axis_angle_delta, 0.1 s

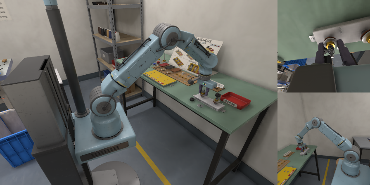R 654 4 902, 0 0 -100, 20 -98 0, 33. Base. Camera 24 -607 1386, 29 81 -52, 93 -36 -3

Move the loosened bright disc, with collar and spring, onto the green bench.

position: 0.0 0.0 1.1; gripper: 2.8
base: 0.0 0.0 0.0
